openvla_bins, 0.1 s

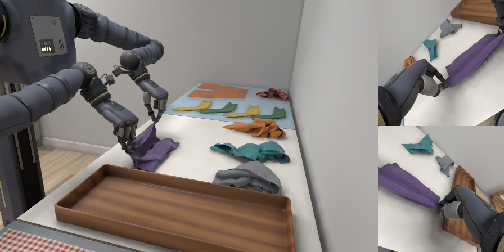R -178 55 793, 0 94 33, 96 9 -26, 0, tips 15 40 125, 17 53 126, 7 45 63, -10 43 56, -22 42 51. L -118 -29 991, 0 95 32, -91 -14 39, 0, tips 16 -40 123, 17 -54 124, 7 -45 63, -10 -43 56, -22 -42 51. Base. Camera 401, 4 -94 -34

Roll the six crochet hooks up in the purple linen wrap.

131 127 126 128 128 128 1 128 128 128 128 128 128 128 128 128 128 128 128 128 128 128 132 128 126 128 128 128 0 128 128 128 128 128 128 128 128 128 128 128 128 128 128 128 128 128 128
